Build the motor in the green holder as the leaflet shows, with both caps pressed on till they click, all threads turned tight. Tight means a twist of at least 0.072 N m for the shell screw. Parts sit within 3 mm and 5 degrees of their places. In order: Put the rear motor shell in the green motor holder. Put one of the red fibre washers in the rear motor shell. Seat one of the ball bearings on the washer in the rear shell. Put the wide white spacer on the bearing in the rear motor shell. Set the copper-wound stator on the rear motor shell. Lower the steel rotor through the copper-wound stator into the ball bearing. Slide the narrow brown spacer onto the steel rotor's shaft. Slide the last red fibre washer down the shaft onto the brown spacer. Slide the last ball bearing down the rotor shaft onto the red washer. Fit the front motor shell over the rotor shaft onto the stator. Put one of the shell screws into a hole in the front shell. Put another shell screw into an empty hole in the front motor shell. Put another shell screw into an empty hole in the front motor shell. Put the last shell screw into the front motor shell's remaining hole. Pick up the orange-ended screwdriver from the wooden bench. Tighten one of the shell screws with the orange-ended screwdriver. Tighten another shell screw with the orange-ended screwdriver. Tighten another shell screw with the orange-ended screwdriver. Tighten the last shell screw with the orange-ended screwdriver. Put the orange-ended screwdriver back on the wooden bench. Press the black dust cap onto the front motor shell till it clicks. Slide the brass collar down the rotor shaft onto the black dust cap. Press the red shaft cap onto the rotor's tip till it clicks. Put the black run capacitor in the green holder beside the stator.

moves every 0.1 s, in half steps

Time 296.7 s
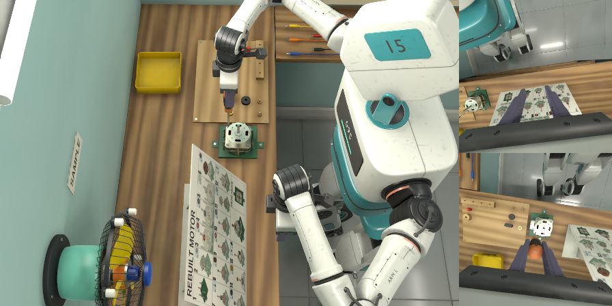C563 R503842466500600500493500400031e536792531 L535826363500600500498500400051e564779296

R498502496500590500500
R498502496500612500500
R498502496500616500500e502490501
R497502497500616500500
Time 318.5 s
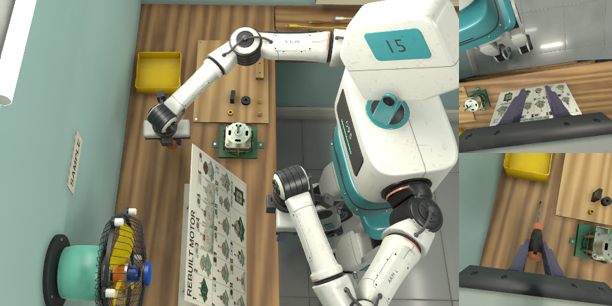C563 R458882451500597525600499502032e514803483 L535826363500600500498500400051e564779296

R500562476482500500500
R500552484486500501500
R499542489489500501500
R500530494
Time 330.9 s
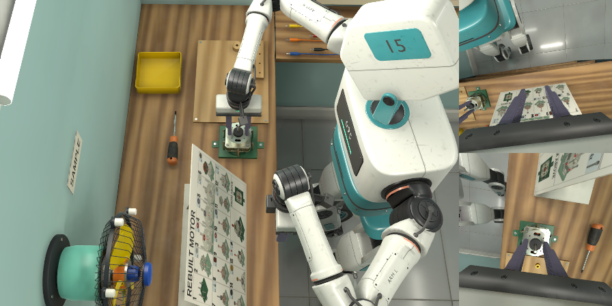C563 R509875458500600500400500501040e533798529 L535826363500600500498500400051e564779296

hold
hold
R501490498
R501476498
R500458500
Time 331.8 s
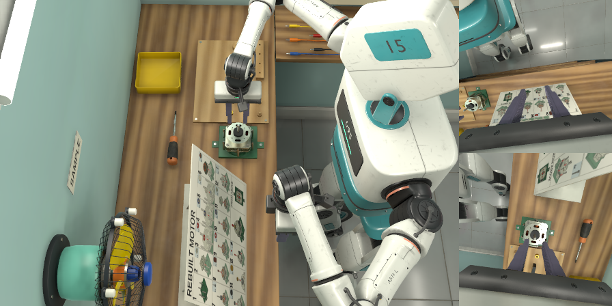C563 R508862463500600500400500501029e537794533 L535826362500600500498500400051e564779296

R482518582
R481544584
R484562573
R487574558
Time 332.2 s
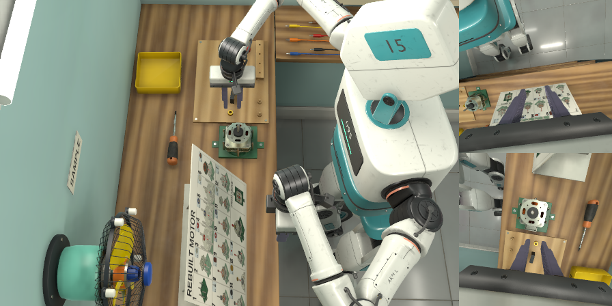C563 R504870480500600499400500501029e548798541 L535826363500600500498500400051e564779296

R490578542
R496564526e506510502
R498542514
R498518506
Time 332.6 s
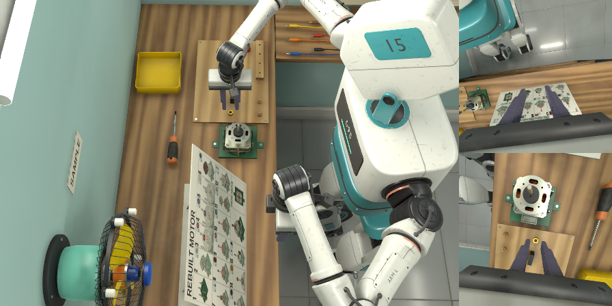C563 R503883486500600500400500501029e550800543 L535826363500600500498500400051e564779296

R500506500500502500500
hold
hold
hold
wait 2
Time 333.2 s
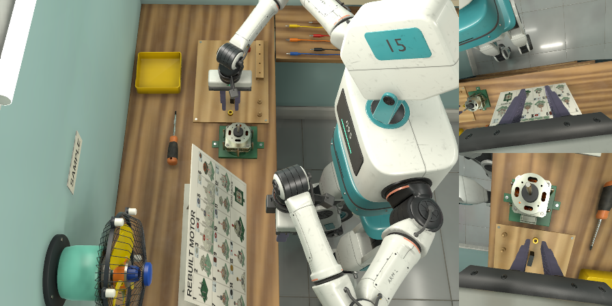C563 R503885486500600500400500502029e550801542 L535826362500600500498500400051e564779296

R500510500
R500522500
R500532500
R500534500
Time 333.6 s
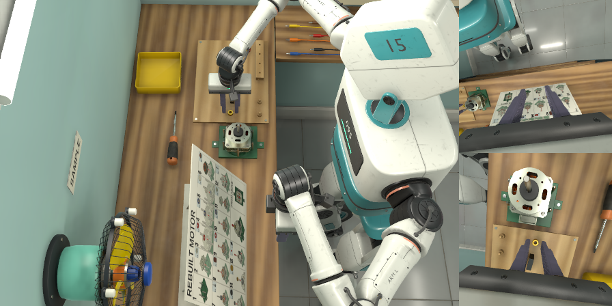C563 R503890486500600500400500502029e550802542 L535826362500600500498500400051e564779296

R500528500
R499518502
R500510500
hold
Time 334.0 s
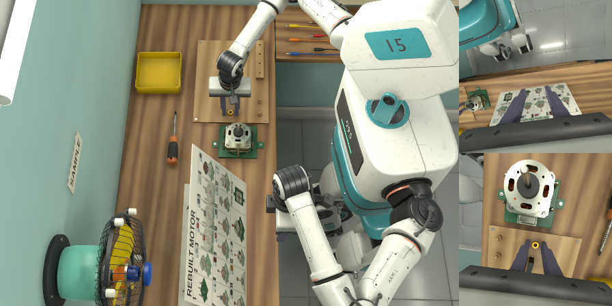C563 R503893486500600500400500502029e549803541 L535826363500600500498500400051e564779296

hold
hold
R500500500500500500479
hold
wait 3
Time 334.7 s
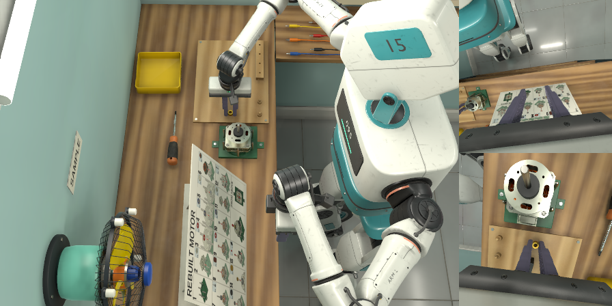C563 R503893486500600500400500502017e549803541 L535826362500600500498500400051e564779296

hold
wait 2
R500488500
R500474500
R501454496
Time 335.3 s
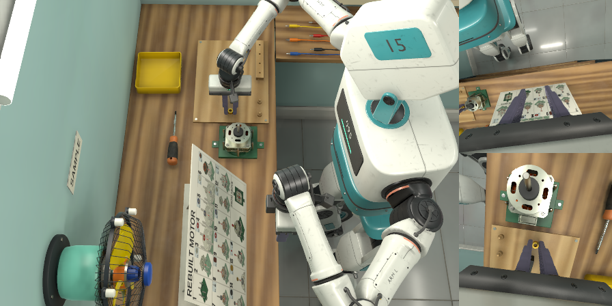C563 R503890486500600500400500502017e549803542 L535827363500600500498500400051e564779296

R504436490
R507420477
R509412462
R512416447e470472482 Le502500501
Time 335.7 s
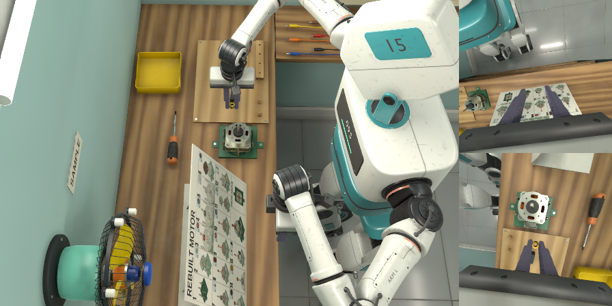C563 R505872480500600500400500502017e549799542 L535826363500600500498500400051e564779296

R515424434
R517440425
R517456422
R515476436
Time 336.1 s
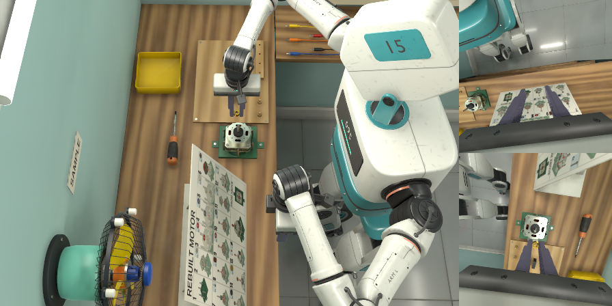C563 R508861466500600500400500502017e539794534 L535826362500600500498500400051e564779296

R510490458
R504496480
hold
hold
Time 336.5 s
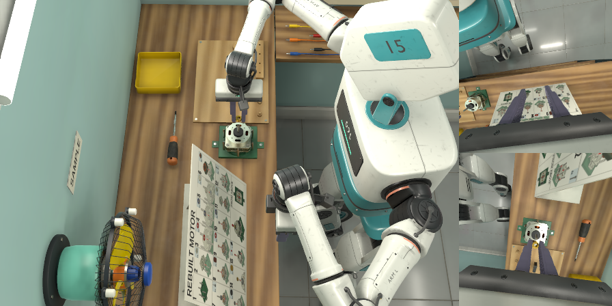C563 R509859460500600500400500502017e536793531 L535826363500600500498500400051e564779296

hold
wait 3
R499506492
R500512484
R499518486
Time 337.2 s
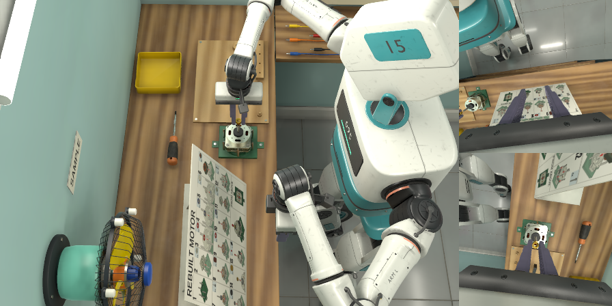C563 R509861458500600500400500502017e534793529 L535827362500600500498500400051e564779296

R499522492
R500522497
R500524500
R500532500
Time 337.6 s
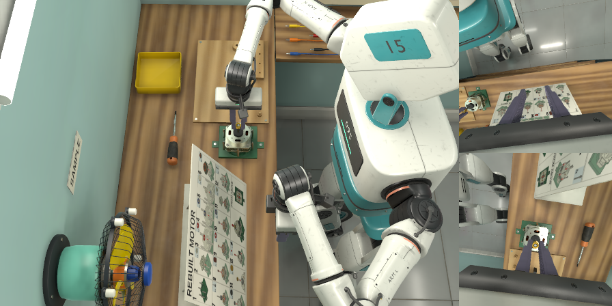C563 R509866458500600500400500502017e534795529 L535826363500600500498500400051e564779296

R500540500e498508499
R500532500
R500520500
hold
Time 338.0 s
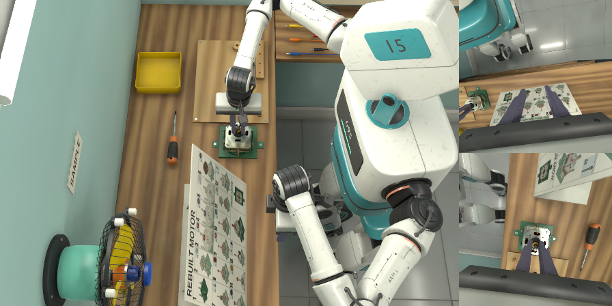C563 R509872458500600500400500502017e533797528 L535827363500600500498500400051e564778296

hold
R500500500
hold
R500500500500500500510
R500500500500500500508
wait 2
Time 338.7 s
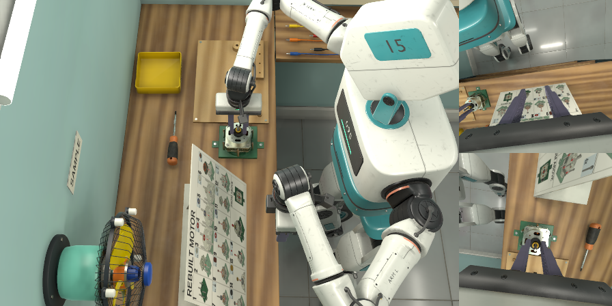C563 R509872458500600500400500502027e533797528 L535826362500600500498500400051e564778296

hold
hold
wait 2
R500490500
R500476500
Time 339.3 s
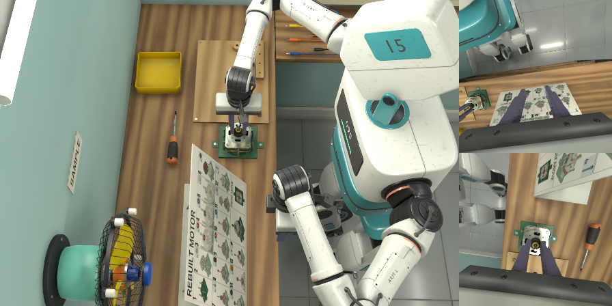C563 R509872458500600500400500502025e533797529 L535827363500600500498500400051e564778296

R500456503
R500446506500502500500
R503454524500508500500
R506472545500516500500
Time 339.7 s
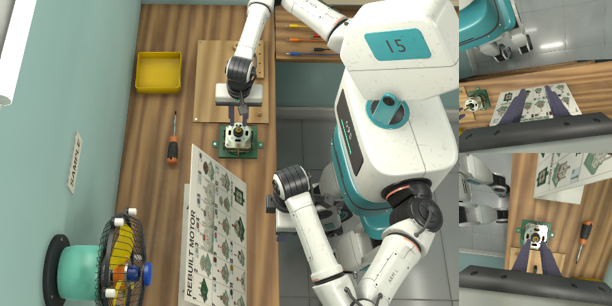C563 R509862460500600500400500504025e536794531 L535827362500600500498500400051e564778296

R507496569500526500500
R508516589501534498500
R511526597501536498500
R510528599500536500500
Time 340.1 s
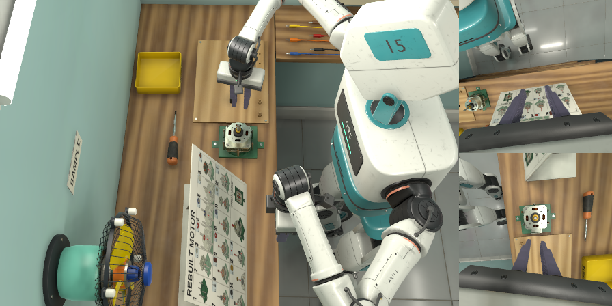C563 R511863475500600500403500524025e550796542 L535827363500600500498500400051e564778296

R511528597500536500500
R511528597503536500500
R511526597503536500500
R509526597500536500500
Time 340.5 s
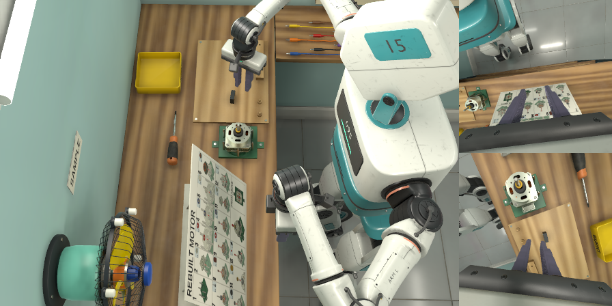C563 R513870499500600500415500552025e568798551 L535827362500600500498500400051e564778296

R510528599500538500500
R510528599503536500500
R510528599503536500500
R509526597500536500500e550504506
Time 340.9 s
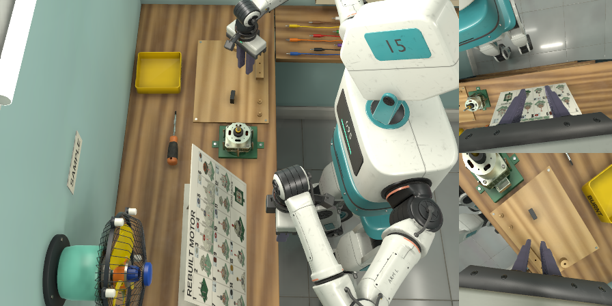C563 R515875518500600500430500571025e582798553 L535826363500600500498500400051e564778296

R511526597500536500500e544508504 Le499502502
R510526596502536501500
R508526594502536501500
R509526587500532500500
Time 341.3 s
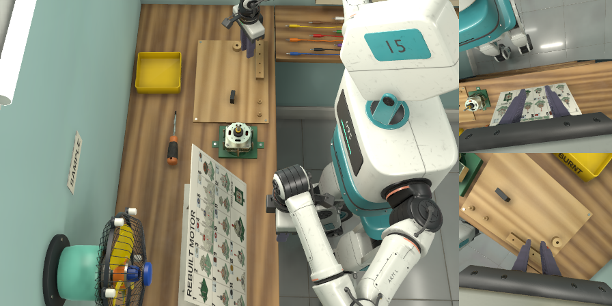C563 R518882542500600500455500589025e590798554 L535826363500600500498500400051e564779296

R508518565500524500500
R504510541503516500500
R501504520
hold
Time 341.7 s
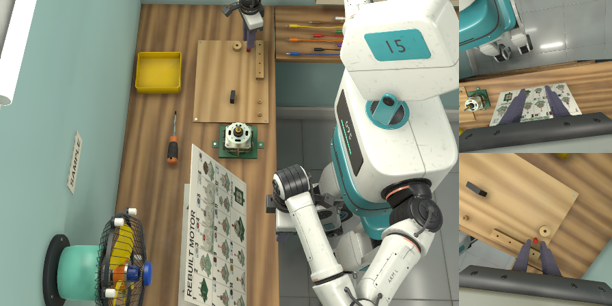C563 R519884552500600500467500595025e591798554 L535827362500600500498500400051e564779296

R500500500500500500500
hold
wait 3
R500512497
R500522497
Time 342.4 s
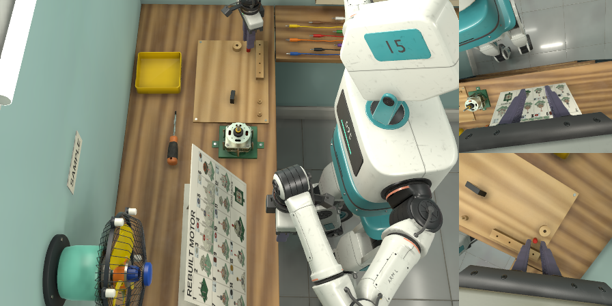C563 R519885552500600500467500595025e591798554 L535826362500600500498500400051e564779296

R500530500
R500534500
R500530500
R500520500
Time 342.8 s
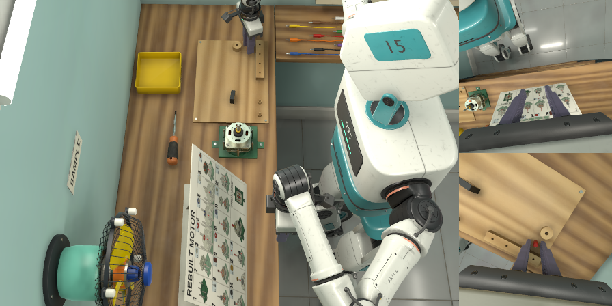C563 R519892552500600500467500595025e589798554 L535826363500600500498500400051e564779296

hold
R500502500
hold
hold
R500500500500500500482
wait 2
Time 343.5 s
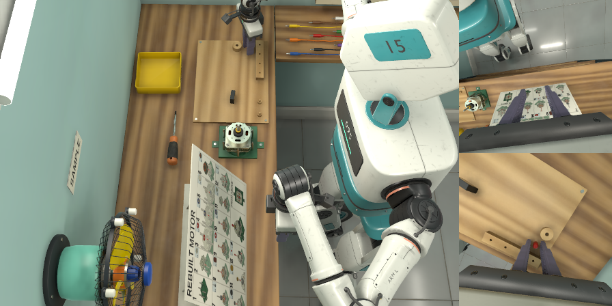C563 R519893552500600500467500595025e588798554 L535826362500600500498500400051e564779296

hold
hold
hold
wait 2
R500490500
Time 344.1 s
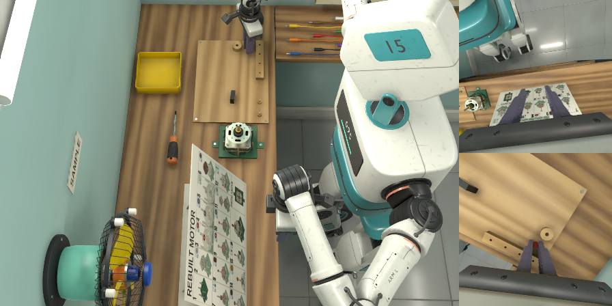C563 R519893552500600500467500595014e588798554 L535827363500600500498500400051e564779296

R501476498
R499460489500496500500
R495450475500490500500e513504500
R493452449500480500500e501506498
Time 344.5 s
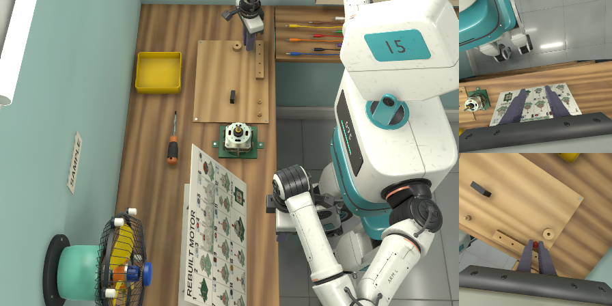C563 R518884548500600500462500593014e591798554 L535827362500600500498500400051e564779296

R492462424500470500500e490502499
R490468407500464500500e479500497
R490472401498464499500e470500498
R488472400498462499500e459500499
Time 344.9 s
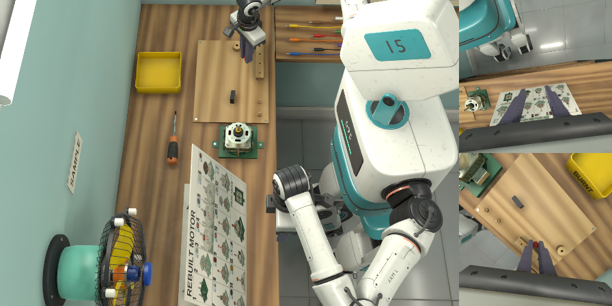C563 R516877528500600500439499579014e587798554 L535826362500600500498500400051e564779296

R490472401498462499500
R490472401498462499500
R490474399498462499500
R490474399500462500500
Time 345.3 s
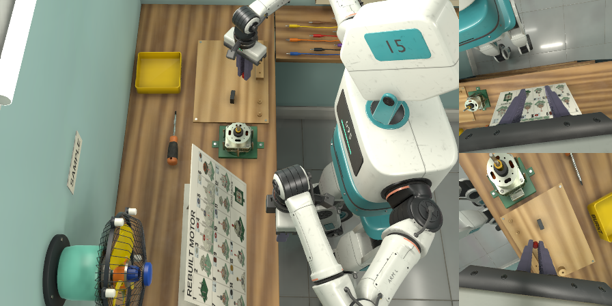C563 R514871506500600501419500558014e575798552 L535827363500600500498500400051e564779296

R488472400500462500500
R488472400497462500500
R490472401498462499500e418484466 Le500500500
R488472400500462500500
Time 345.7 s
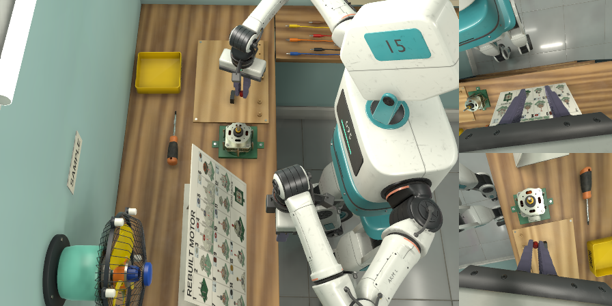C563 R512864484500600501405500533014e557796546 L535826363500600500498500400051e564779296

R488472400500462500500
R490476404498464499500
R491480410497466500500
R492486433497474500500
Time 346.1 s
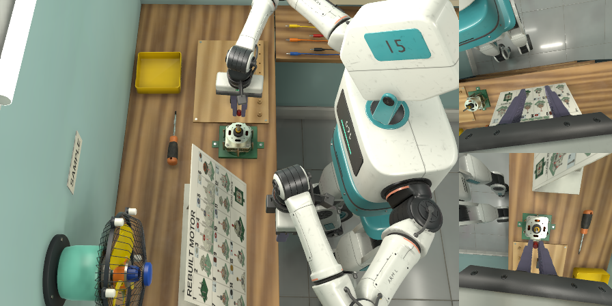C563 R510860464500600501400500506014e539793534 L535827362500600500498500400051e564779296

R495492456497484500500
R497498482
R500500494500498500500
R500500500
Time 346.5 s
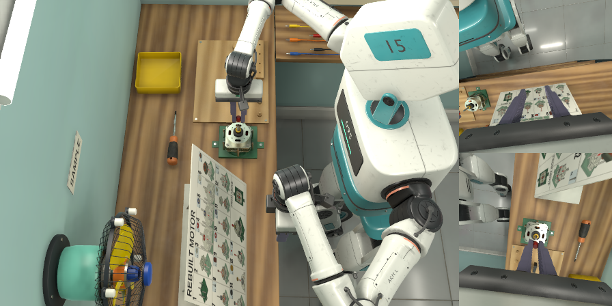C563 R509859460500600500400500502014e535793530 L535826363500600500498500400051e564779296

hold
hold
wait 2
R500506494
R499512489
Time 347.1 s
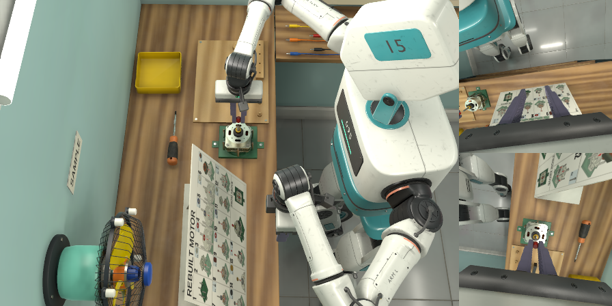C563 R509860459500600500400500502014e535793530 L535826363500600500498500400051e564779296

R499518489
R501520493
R500520497
R500518500e500502500
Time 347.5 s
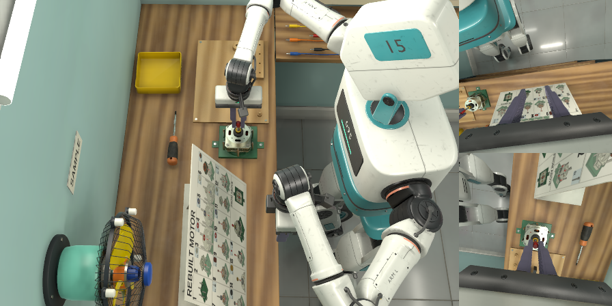C563 R509864458500600500400500502014e534795529 L535826363500600500498500400051e564779296

R500518500
R500518500
R500518500
R500524500
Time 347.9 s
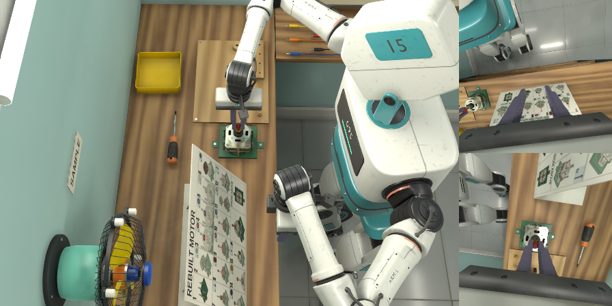C563 R509866458500600500400500502014e534795529 L535826362500600500498500400051e564778296

R500526500
R500528500
R500526503
hold
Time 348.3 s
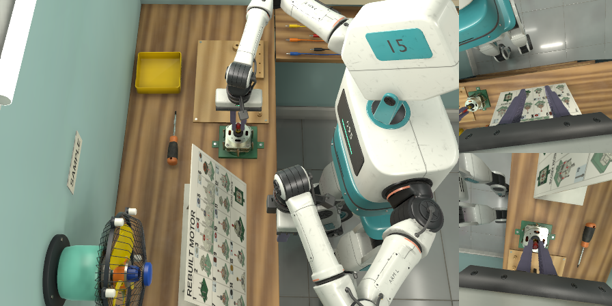C563 R509867458500600500400500502015e533796529 L535827362500600500498500400051e564779296

hold
R502518501
R502514501
R499508502
R499500502
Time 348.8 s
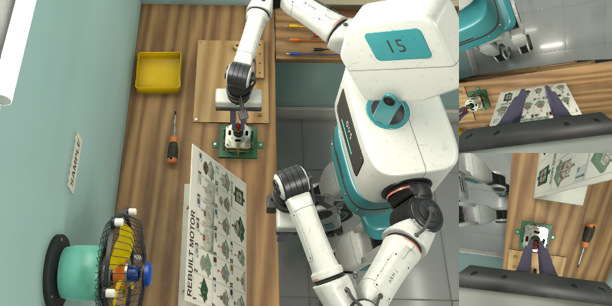C563 R509867458500600500400500502014e534796529 L535827362500600500498500400051e564779296

R500496500
R500494500
hold
R500494500
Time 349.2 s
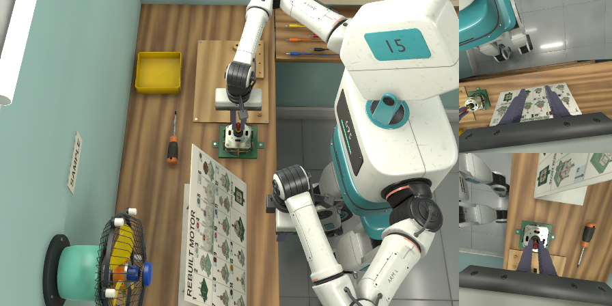C563 R509866458500600500400500502014e534796529 L535826363500600500498500400051e564779296

hold
hold
R500498500
R500502500500500500510
R500502500500500500509
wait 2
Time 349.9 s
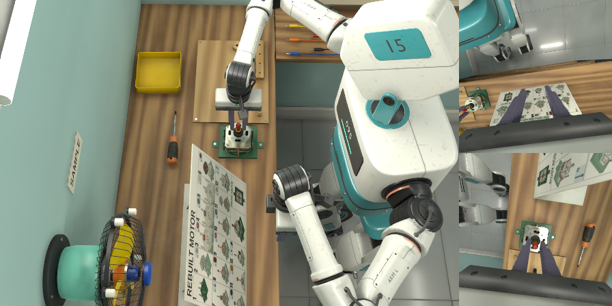C563 R509867458500600500400500502024e534796529 L535826363500600500498500400051e564778296

hold
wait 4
R500488500
R500474500
R500456503
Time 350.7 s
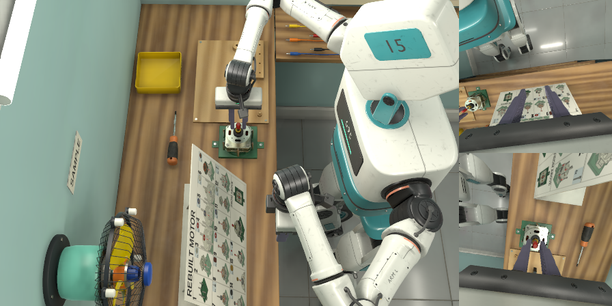C563 R509864458500600500400500502023e534795529 L535826362500600500498500400051e564779296

R499444504500498500527
R498454511500488500500
R496476523500480500500
R497498534500470500500e524496524
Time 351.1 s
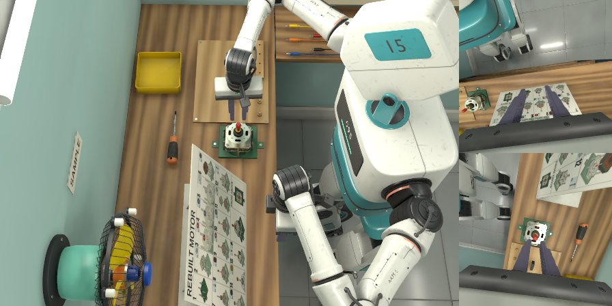C563 R509855460500600500400500493031e536792531 L535827362500600500498500400051e564779296

R496514541500464500500
R495520543500462500500
R495522543503462500500
R496524541503462500500
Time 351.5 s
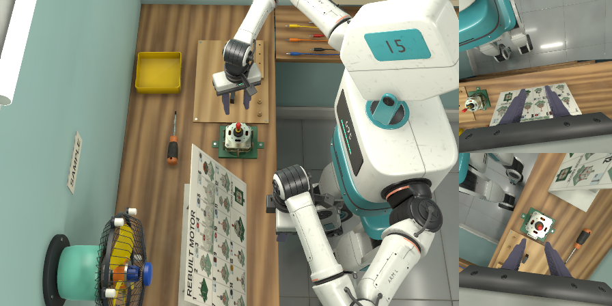C563 R508858468500600499405500469050e542793536 L535826363500600500498500400051e564779296

R496526541500462500500
R496528539500462500500
R496528539500460500500
R494528537500460500500
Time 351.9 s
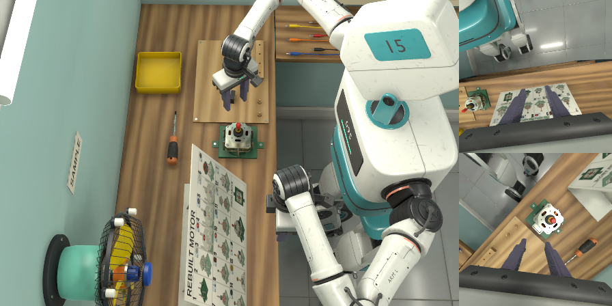C563 R507864478500600500420500440050e548796541 L535826363500600500498500400051e564779296

R496530539500462500500
R496530539500462500500
R496528539500462500500
R494528537502462501500
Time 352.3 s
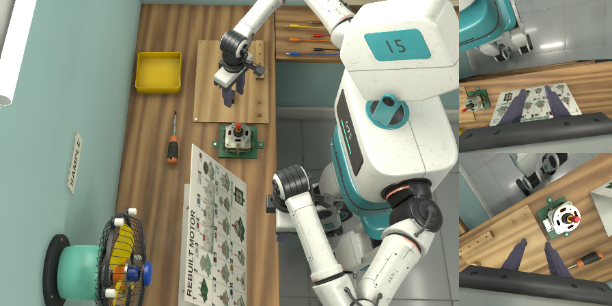C563 R505871487500600500441500420050e553798544 L535826363500600500498500400051e564779296

R496530539502462501500
R494528537500460500500
R496528539500462500500
R496528536500462500500
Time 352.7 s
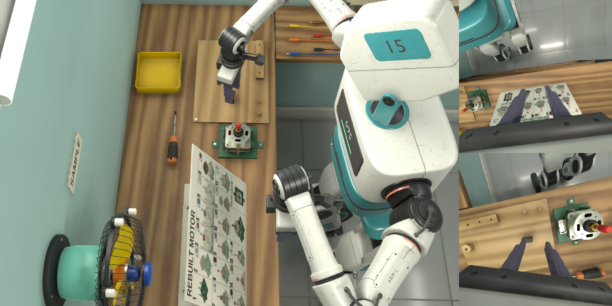C563 R504877495500600500466500406050e558799547 L535826363500600500498500400051e564779296

R497526534500464500500
R496520526500474500500
R498512517502484501500
R499506507502492501500
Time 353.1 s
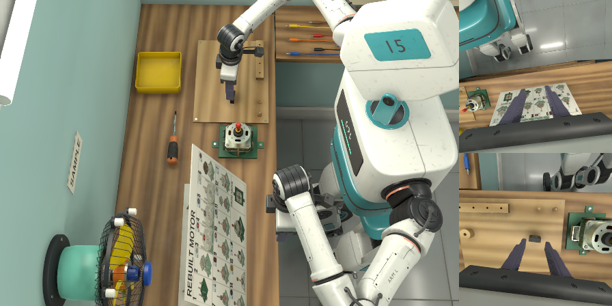C563 R504882501500600500486500401050e561800548 L535826363500600500498500400051e564779296

R500502503
hold
hold
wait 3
R498510499
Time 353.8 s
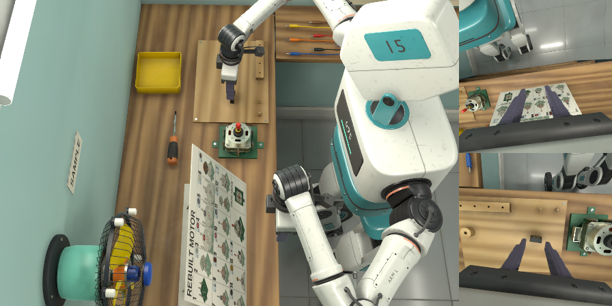C563 R504882501500600500487500401050e561800548 L535826362500600500498500400051e564779296

R500520500
R500528500
R500530500
R500526500
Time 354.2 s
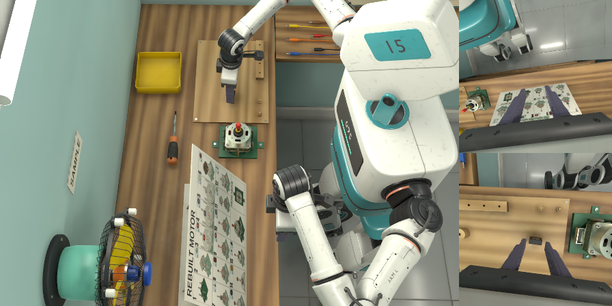C563 R504887501500600500487500401050e560801547 L535826363500600500498500400051e564779296

R500518500e496498499
R500510500e497492500
R500502500e500496500
hold
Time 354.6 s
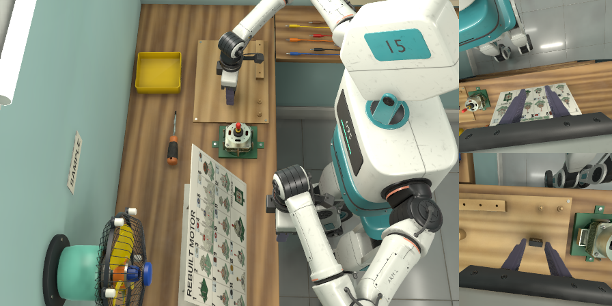C563 R504890501500600500487500401050e559801547 L535826362500600500498500400051e564779296

hold
R500500500500500500474
hold
hold
